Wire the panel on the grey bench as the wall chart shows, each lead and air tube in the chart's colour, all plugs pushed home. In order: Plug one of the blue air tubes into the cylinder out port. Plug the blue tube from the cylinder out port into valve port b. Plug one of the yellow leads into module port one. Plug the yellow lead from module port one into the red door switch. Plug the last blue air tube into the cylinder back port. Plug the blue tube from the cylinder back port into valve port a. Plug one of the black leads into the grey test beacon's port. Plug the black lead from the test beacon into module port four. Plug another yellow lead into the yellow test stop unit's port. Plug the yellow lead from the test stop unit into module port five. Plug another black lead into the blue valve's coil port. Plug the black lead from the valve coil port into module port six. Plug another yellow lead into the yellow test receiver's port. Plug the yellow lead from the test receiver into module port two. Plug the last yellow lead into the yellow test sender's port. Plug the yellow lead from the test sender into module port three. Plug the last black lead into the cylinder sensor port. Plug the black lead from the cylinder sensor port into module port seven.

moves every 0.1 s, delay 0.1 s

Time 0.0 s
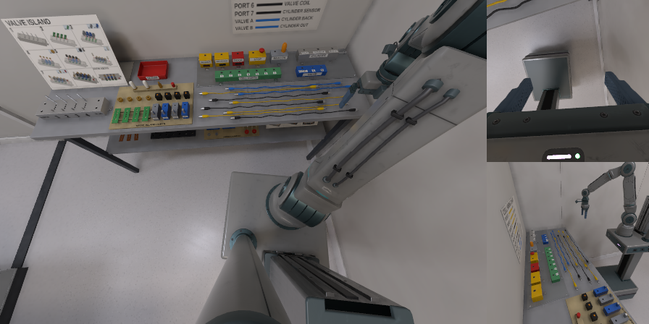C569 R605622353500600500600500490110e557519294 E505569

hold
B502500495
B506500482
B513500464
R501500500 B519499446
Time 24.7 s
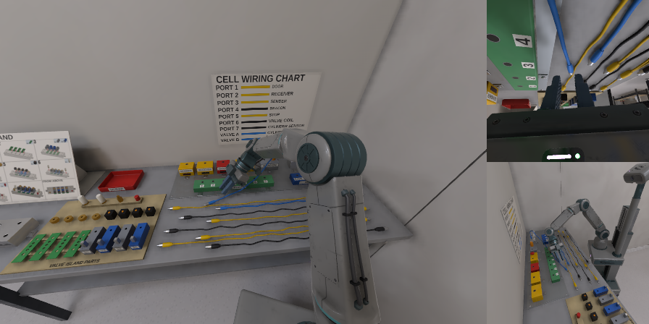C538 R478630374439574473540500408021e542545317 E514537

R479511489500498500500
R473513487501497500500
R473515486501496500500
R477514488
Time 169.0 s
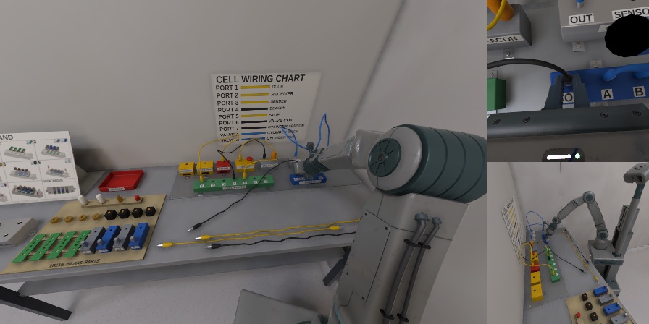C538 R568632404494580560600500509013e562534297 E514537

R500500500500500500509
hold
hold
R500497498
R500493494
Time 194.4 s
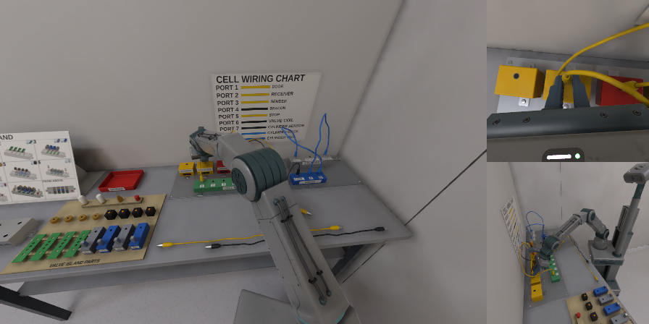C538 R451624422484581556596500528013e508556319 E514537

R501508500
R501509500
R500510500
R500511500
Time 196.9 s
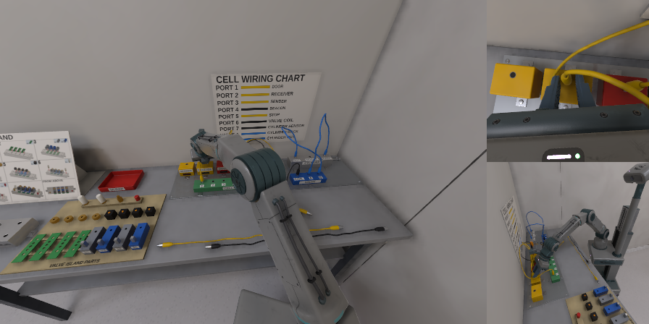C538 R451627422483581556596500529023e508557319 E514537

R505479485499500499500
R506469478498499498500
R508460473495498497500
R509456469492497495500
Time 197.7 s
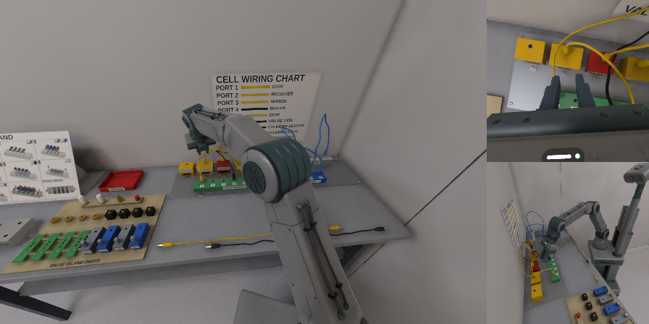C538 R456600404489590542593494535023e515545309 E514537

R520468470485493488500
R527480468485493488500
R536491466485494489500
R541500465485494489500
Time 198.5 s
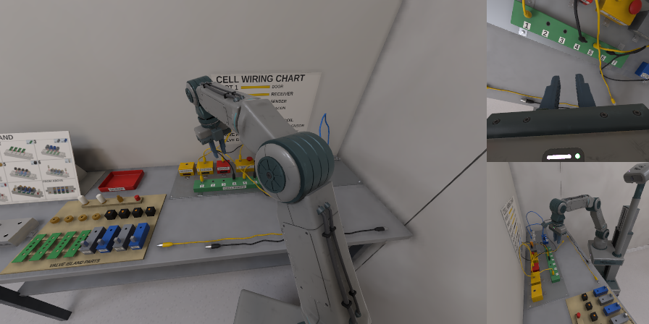C538 R481589379516599504581485557023e521539304 E514537

R550529487486494489500
R550530489486493488500
R550529489486493488500
R550529489485494489500
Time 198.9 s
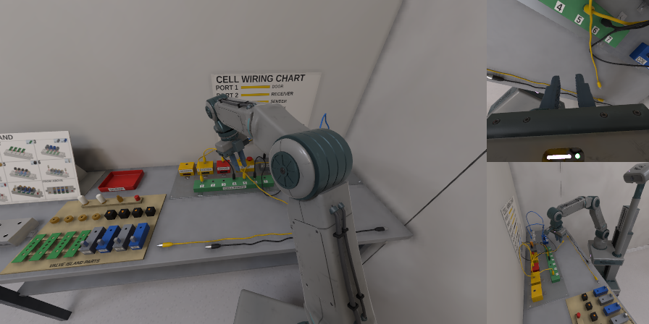C538 R501600373531594487573485567023e526538305 E514537

R550528489486494489500
R550527489486493489500
R551525489486493489500
R551524489486494489500
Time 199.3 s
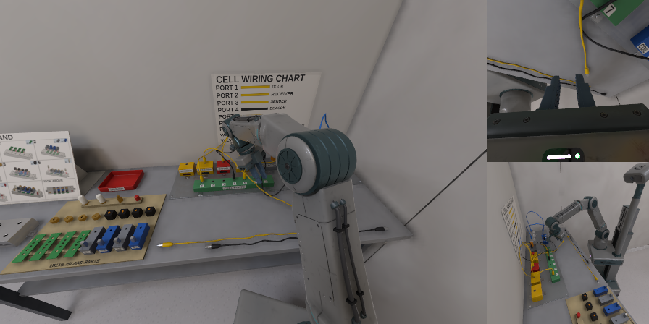C538 R522612369547584472564489576023e530539308 E514537

R551523489486494489500
R548523489486493489500
R541523491488494490500
R531523493491496492500
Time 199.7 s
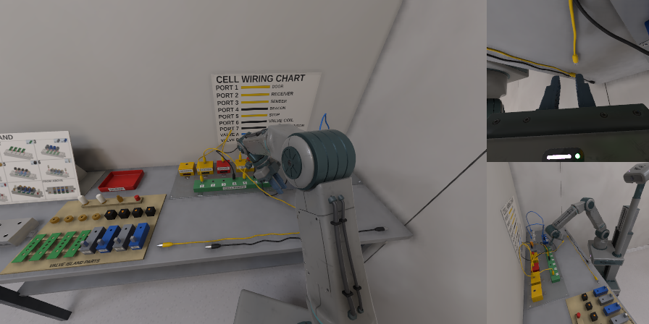C538 R543622364562569462556496583023e532542312 E514537

R518519496494497494500
R509514498
R503507500499499499500
R501503500
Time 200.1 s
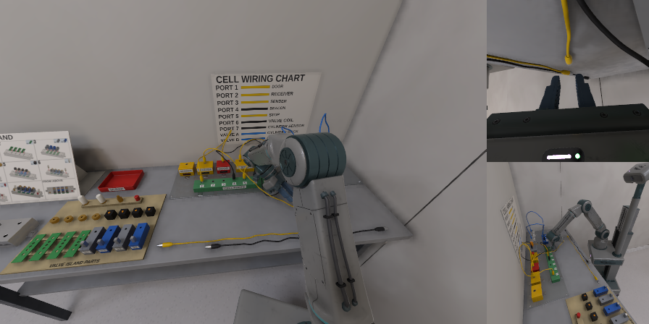C538 R552630362569559459551500586023e533546316 E514537

hold
hold
R506502496
R514506492
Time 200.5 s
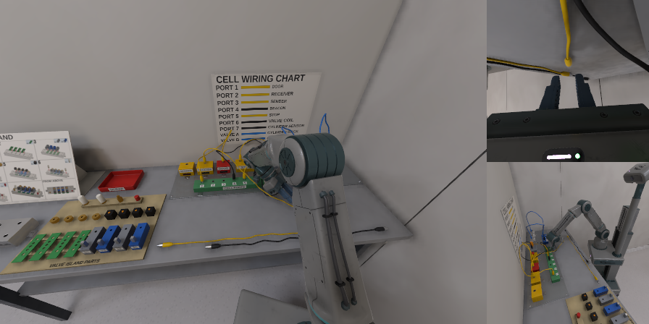C538 R552630362570559459551500586023e533546317 E514537

R523510488
R527513486500499500500
R524515486
R518516490
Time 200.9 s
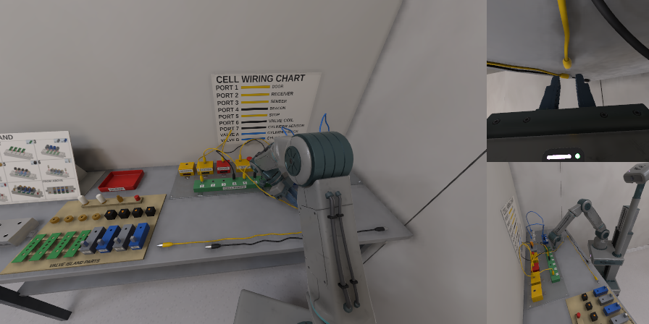C538 R560634358570559459551500586023e536544315 E514537

R509515495
R503512498
R500509499
R500506500
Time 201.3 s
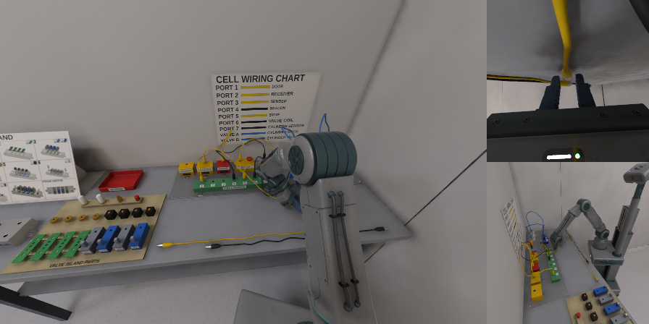C538 R565640355570559459551500586023e537545316 E514537

hold
hold
hold
R500500500500500500477
hold
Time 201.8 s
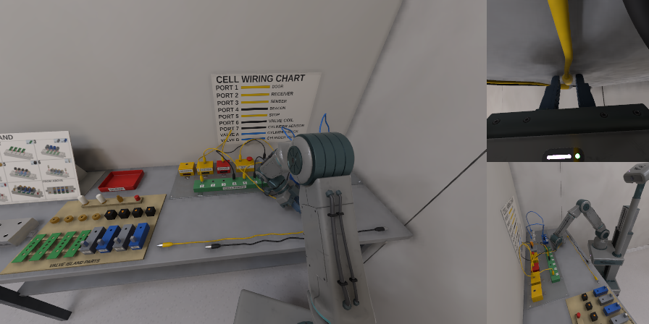C538 R565642355570559459550500586023e537546317 E514537

hold
hold
R500497500
R500492500
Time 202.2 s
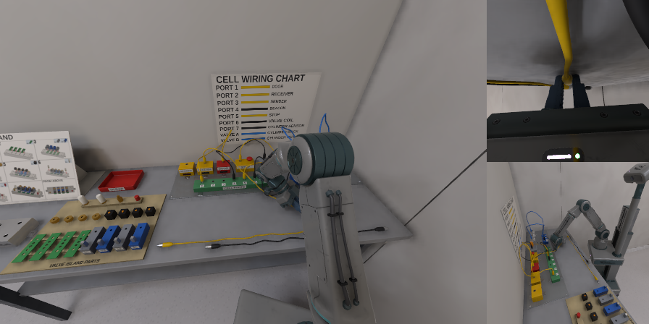C538 R565642355570559459550500586013e537546317 E514537

R496485501503501502500
R491478502505503504500
R482474503508505506500
R473475505511506508500
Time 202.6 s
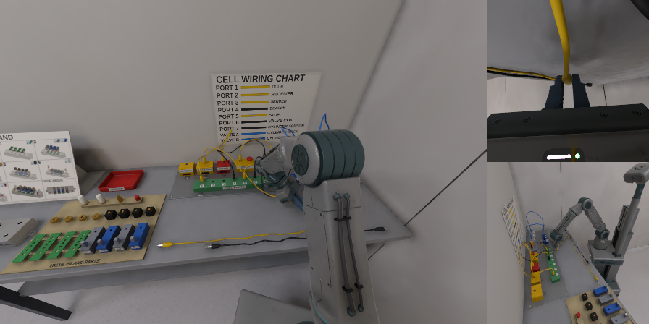C538 R562635356567563460553498585013e537542313 E514537

R464477507513507509500
R459479507514508509500
R457481508514508509500
R456481508515508510500
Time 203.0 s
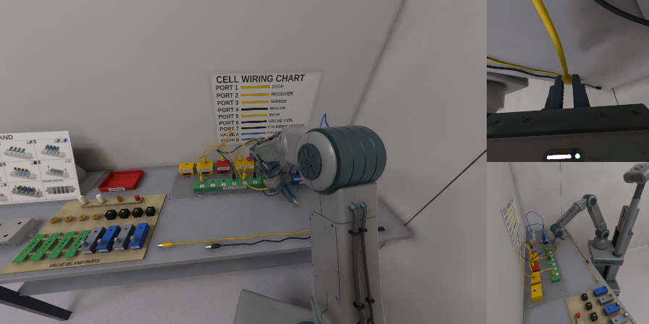C538 R547626358554577467562489578013e537537305 E514537

R456481508515508510500
R456481508515509509500
R455482509514508509500
R455484509514508510500
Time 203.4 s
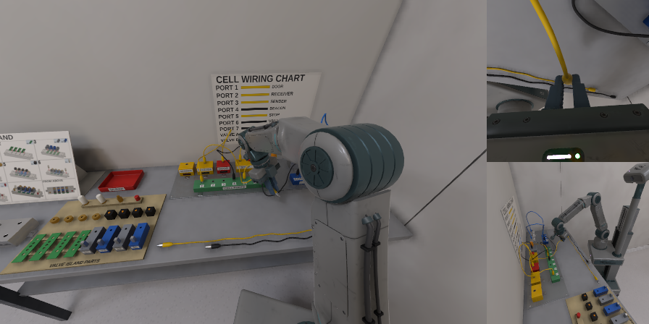C538 R529618362540589480573482567013e535533298 E514537

R455485508515508510500
R455486508515508510500
R453486509515508510500
R454486509515508510500
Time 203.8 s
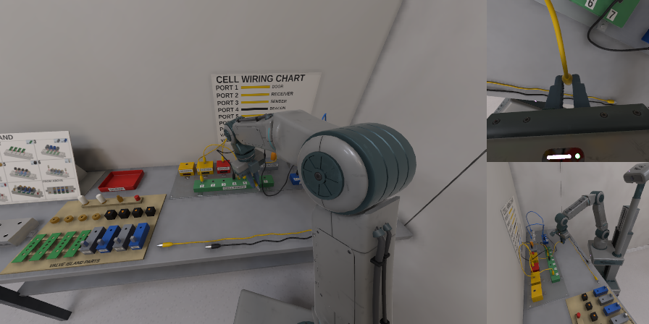C538 R510612365526596496582480554013e533531293 E514537

R454486508515508510500
R454486508515508510500
R454487509515508510500
R454487509514508509500
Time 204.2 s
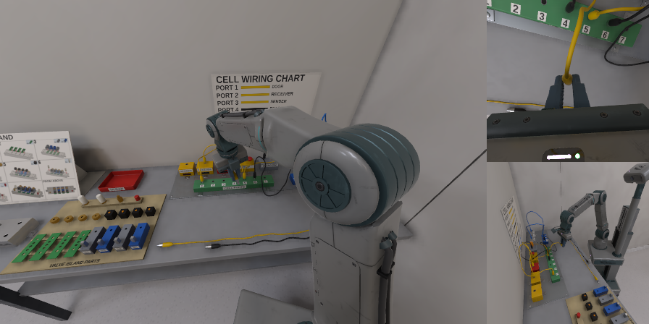C538 R491606369513598514590482539013e531530289 E514537

R455487509514508509500
R457489510515508510500
R463496513515507510500
R471505517515507510500
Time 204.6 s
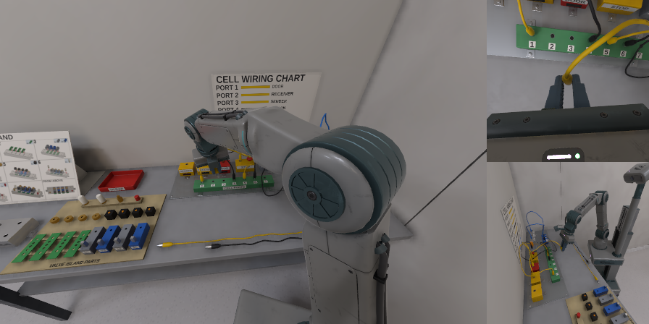C538 R473601373503594533596488525013e527530287 E514537

R480517523514508509500
R489527527514508509500
R495534529513506508500
R498537529510504506500
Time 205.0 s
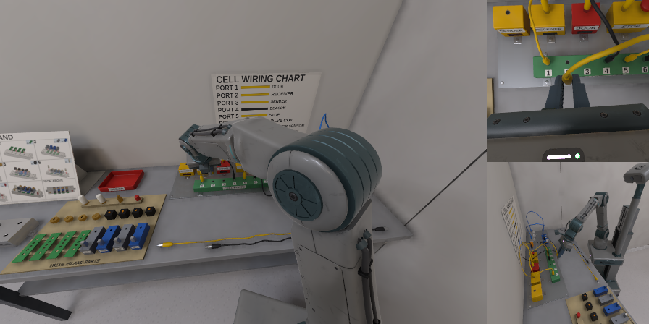C538 R465609383496586551599497513013e523531289 E514537

R499535526507503503500
R499531520
R500524513502501500500
R501515508
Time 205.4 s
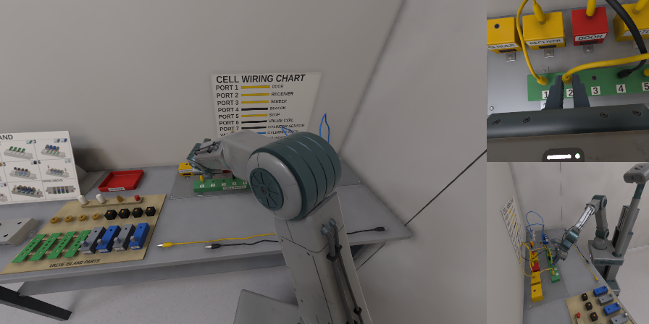C538 R464623392495581558600500509013e517536295 E514537

R501508503
hold
hold
hold
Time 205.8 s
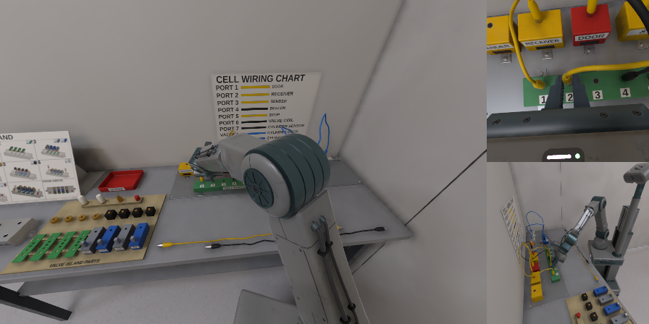C538 R464626393495581558600500509013e515537297 E514537

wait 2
R500501500
R501504499
R501506499
R501506499
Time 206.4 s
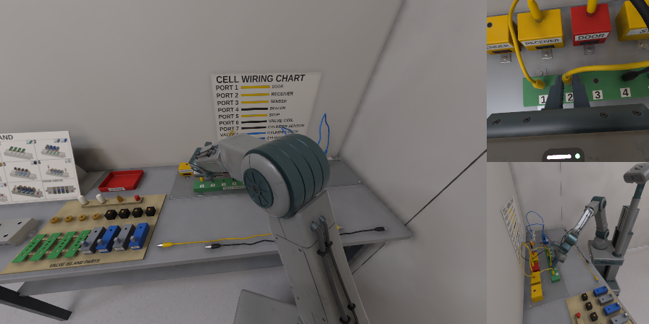C538 R465626393495581558600500509013e515537297 E514537

R500506499
R500506499
R500506500
R501506500
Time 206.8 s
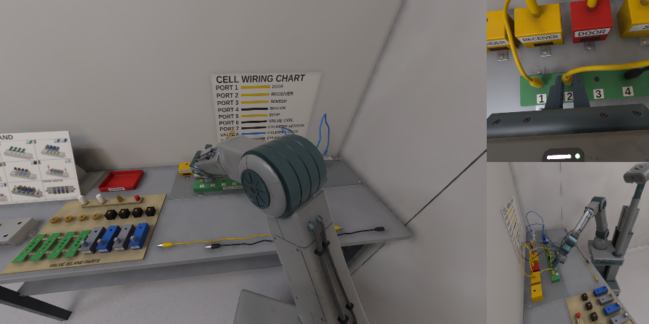C538 R465629393495581558600500509013e514538297 E514537

R501507500
R500508500
R500509500499500500500
R500511500
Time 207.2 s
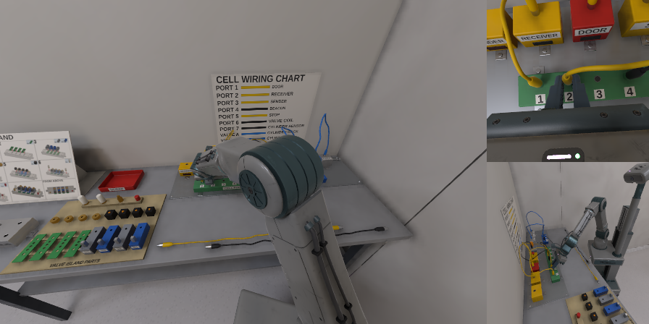C538 R465630393495581559600500509013e513538298 E514537

R500512500
R500514500
R500512500
R500515500
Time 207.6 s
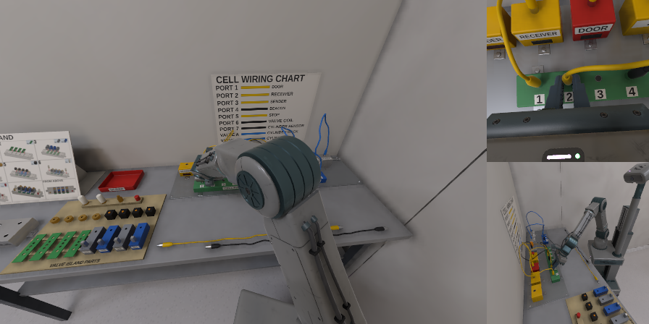C538 R464632393494580559600500509013e512539298 E514537

R500517500
R500501501499500500500
hold
hold
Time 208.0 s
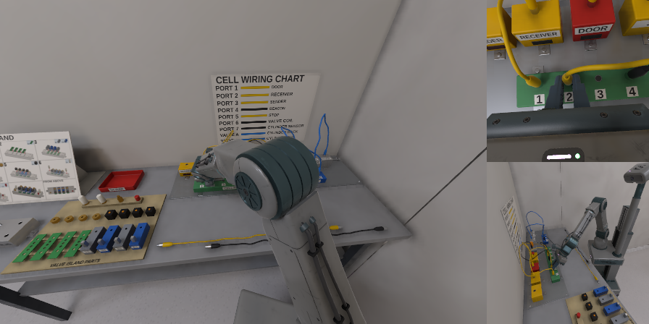C538 R464632393494580560600500509013e512539297 E514537

hold
hold
hold
R500500499499500500500
R500499499
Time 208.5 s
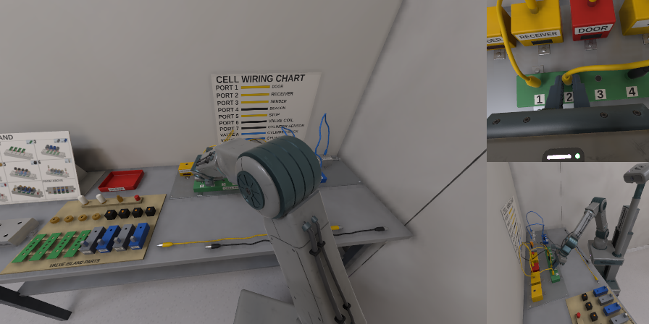C538 R465632393494580559600500509013e512539298 E514537

hold
R500498499
hold
hold
R500498499500500500510
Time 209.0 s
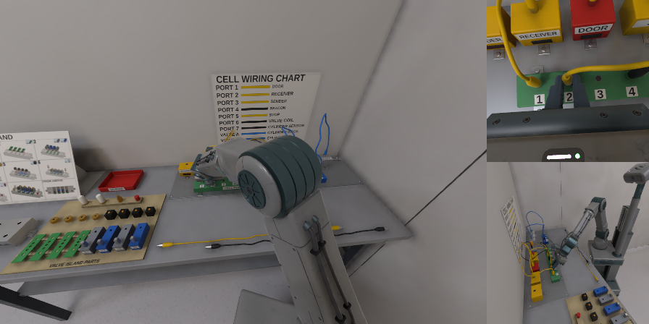C538 R465632393495581559600500509013e513539298 E514537

hold
hold
hold
R501498499
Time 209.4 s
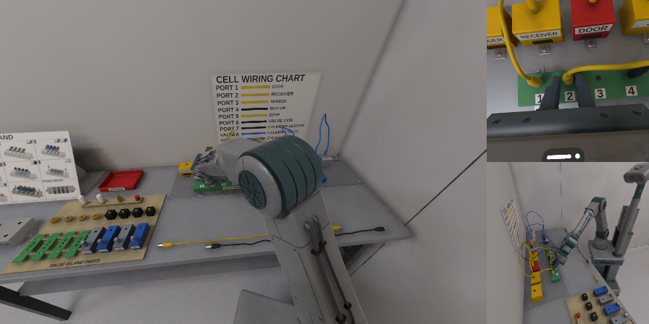C538 R465631393495581559600500509023e513538298 E514537

R501494495
R501486489499500500500
R501477483
R503471480497502501500
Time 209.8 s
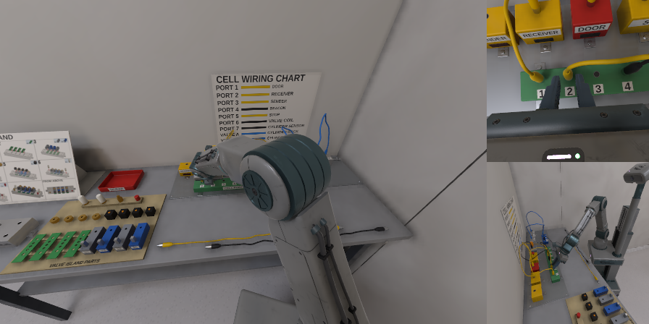C538 R465627390494581558600500509023e514537296 E514537

R503470478495504503500
R502472480492507506500
R502475482490509507500
R502478484489510509500
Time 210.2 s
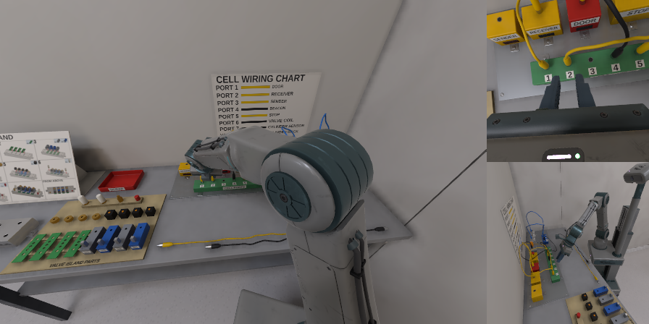C538 R466615382494585552600506502023e521532289 E514537

R501480485488510510500
R501480485488511510500
R501480485488511510500
R499483483488511510500
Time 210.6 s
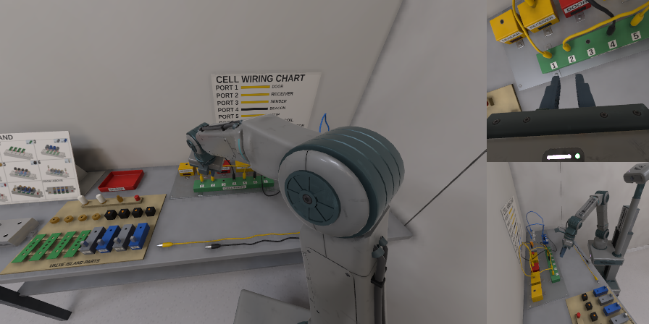C538 R466607375488591539597519484023e526530286 E514537

R498488483488511510500
R496495481488511510500
R494502479488511510500
R492506478487511509500
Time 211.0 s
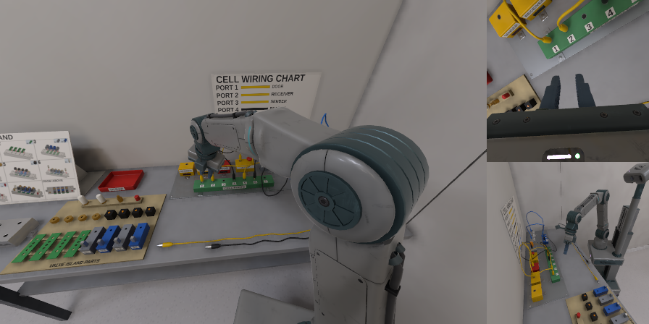C538 R465603368480595526590528466023e529528284 E514537

R491508478487511509500
R491509478488511510500
R491509477488511510500
R491509477488511510500
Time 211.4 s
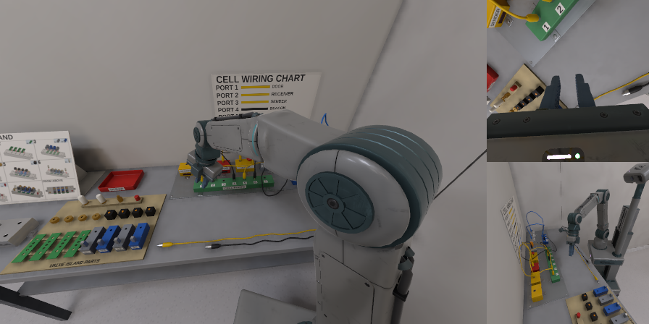C538 R461606358470595513578532447023e530528283 E514537

R490510478488511510500
R491510477488511510500
R491509477488511510500
R491509478488511510500
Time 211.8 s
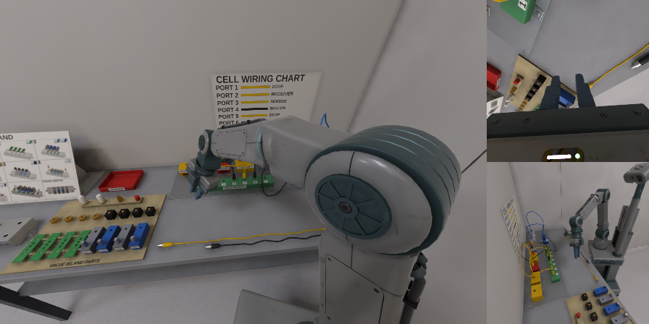C538 R457610349458591503564531430023e532527281 E514537

R491510478488511510500
R491511478488511510500
R491512478488511510500
R491512478488511510500
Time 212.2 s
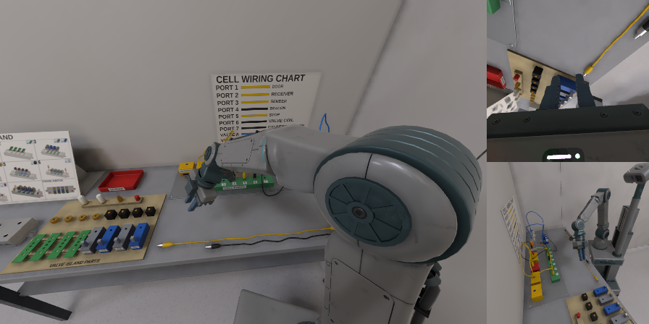C538 R454614340446584496547526416023e533526280 E514537

R491512479488511510500
R491512480488511510500
R492512480488511510500
R492513480488511509500
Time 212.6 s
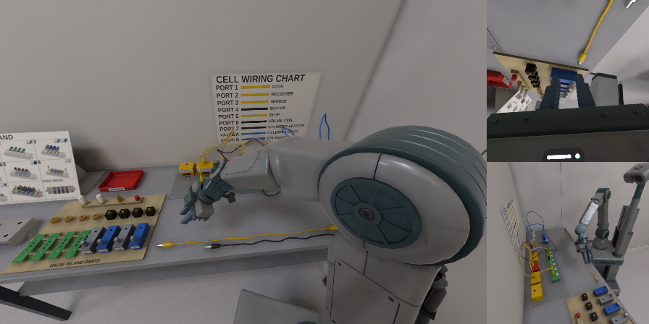C538 R450619331433574492530516406023e534526279 E514537

R493514481488511509500
R494516485490509509500
R495517489492508508500
R497515493494506506500
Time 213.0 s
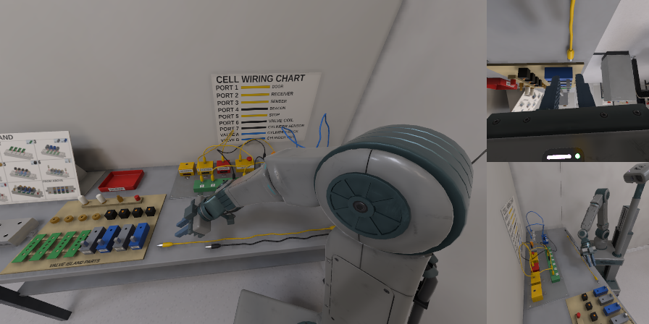C538 R447626324423564491514504401023e534527281 E514537

R499512497496504504500
R500508499498502502500
hold
hold
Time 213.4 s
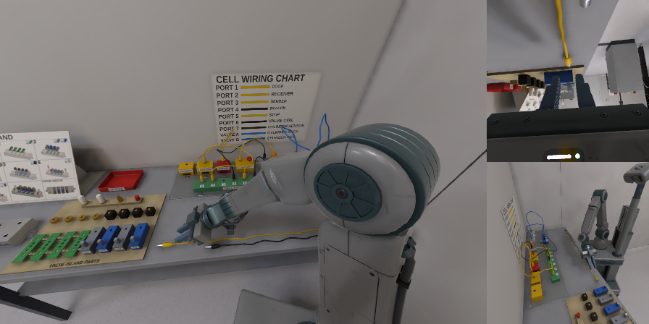C538 R446630323420559492509499400023e533528286 E514537

hold
hold
R493503500
R485507499500500501500
R475512497500499501500
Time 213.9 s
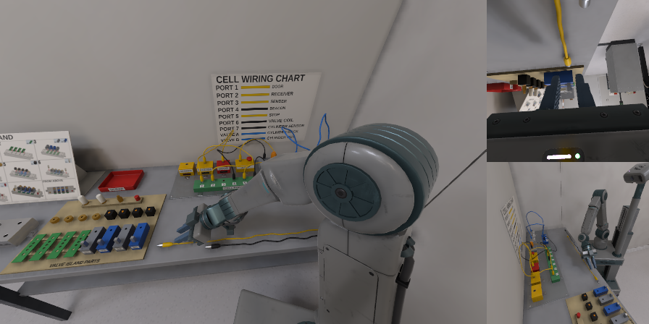C538 R445630323420559492509500400023e532528287 E514537

R471514496
R474516497
R481516498
R490514499
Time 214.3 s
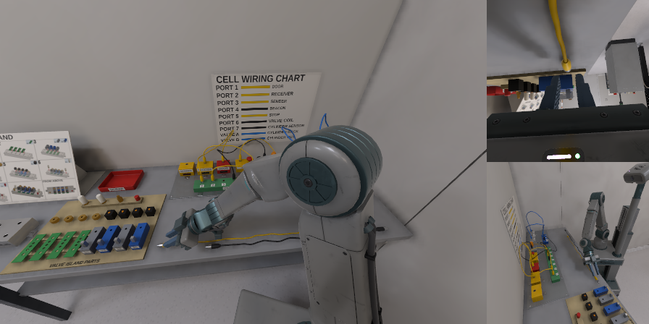C538 R435636322420559492510500401023e527533294 E514537

R497512499
R500509500
R500506500
hold
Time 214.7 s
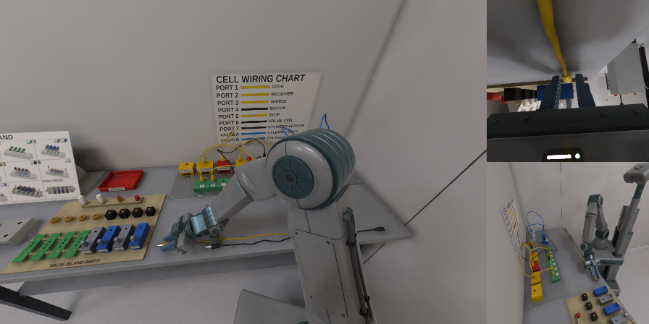C538 R432641321419559492510500401023e524536299 E514537

hold
R501500500500500500477
hold
hold
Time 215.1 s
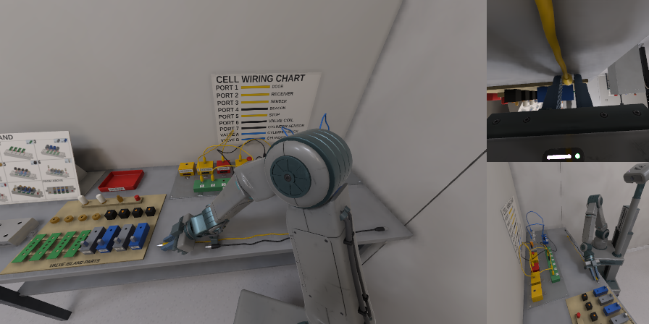C538 R432642321419559492510500401014e523536299 E514537

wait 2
R500495500501499500500
R500490500502498499500
R500482502503496498500
R500477506505494496500
